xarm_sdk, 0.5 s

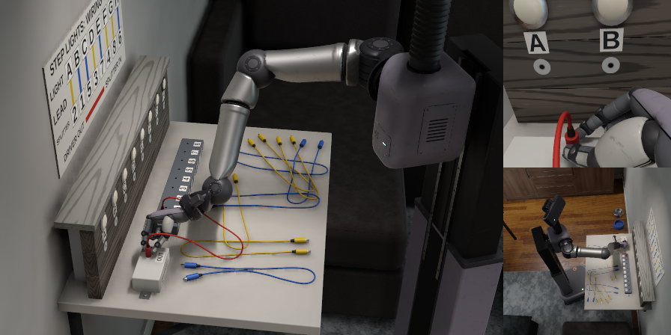R 622 -75 58, 51 60 -62, 76 -64 1, 1, tips 14 29 105, 15 48 106, 6 38 54, -9 36 47. Base. Camera 782 1289 1213, -23 -79 -57, -96 27 2
arm.set_servo_cartesian([621.8, -75.0, 58.2, 178.8, -51.7, 50.9])
arm.set_gripper_position(15)
arm.move_thumb(13.5, 28.9, 104.5)
arm.move_index(14.7, 47.7, 105.8)
arm.move_middle(5.7, 38.0, 53.5)
arm.move_ring(-8.8, 36.1, 46.8)
base.move(0.0, 0.0, 0.0)

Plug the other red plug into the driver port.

arm.set_servo_cartesian([609.7, -89.2, 70.2, 179.2, -51.3, 50.6])
arm.set_gripper_position(138)
arm.move_thumb(13.6, 19.2, 103.7)
arm.move_index(13.6, 57.8, 105.0)
arm.move_middle(5.7, 37.0, 55.5)
arm.move_ring(-8.8, 35.1, 48.8)
base.move(-0.2, 0.0, 0.0)
